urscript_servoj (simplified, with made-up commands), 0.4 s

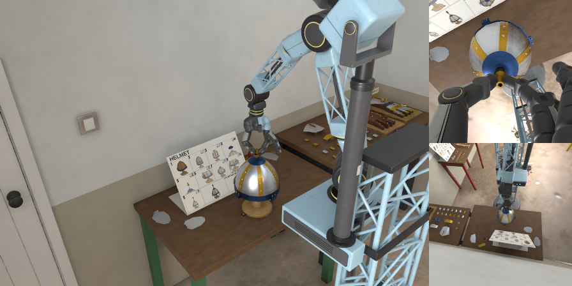R joints -33 12 -31 128 9 43 114, 529 40 334, 0 0 -100, -46 -89 0, 7, tips 0 -17 176, 30 94 176, 0 14 178, -30 94 176. Torso joints 539. Base. Camera -583 1009 1200, 73 -48 -49, -58 -81 -6
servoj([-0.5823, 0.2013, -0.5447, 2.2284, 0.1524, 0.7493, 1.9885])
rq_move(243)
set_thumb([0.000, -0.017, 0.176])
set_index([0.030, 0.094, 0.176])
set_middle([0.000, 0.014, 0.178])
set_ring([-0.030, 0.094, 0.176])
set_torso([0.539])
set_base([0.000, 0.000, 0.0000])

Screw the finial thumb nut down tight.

servoj([-0.6694, 0.2158, -0.6418, 2.2260, 0.1903, 0.7551, 2.5716])
rq_move(255)
set_thumb([0.000, -0.009, 0.172])
set_middle([0.000, -0.002, 0.172])
set_base([0.000, 0.000, -0.0002])
